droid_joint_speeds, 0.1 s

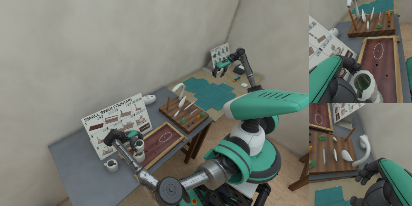R joints 81 71 -20 89 103 -108 -27, 459 -398 274, -1 0 -100, 65 76 -1, 31, tips 15 23 125, 23 69 125, 6 70 125, -10 40 66, -21 39 60. L joints 115 77 -94 75 132 -94 -51, 472 407 128, -29 -17 -94, -49 87 0, 58, tips 15 -10 124, 24 -85 126, 6 -83 125, -10 -43 56, -21 -39 53. Torso joints 171. Base. Camera 83 686 889, 52 -53 -67, -68 -73 4

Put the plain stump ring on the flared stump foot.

[0.00, 0.00, 0.00, 0.00, 0.00, 0.00, 0.00, 0.67, 0.000, 0.000, 0.000, 0.000, 0.000, 0.000, 0.000, 0.000, 0.000, 0.000, 0.000, 0.000, 0.000, 0.000, 0.000, -0.25, 0.05, -0.05, 0.06, 0.01, 0.22, -0.19, 0.54, 0.000, 0.000, 0.000, 0.000, 0.000, 0.000, 0.000, 0.000, 0.000, 0.000, 0.000, 0.000, 0.000, 0.000, 0.000, 0.000, 0.000, 0.000, 0.00]
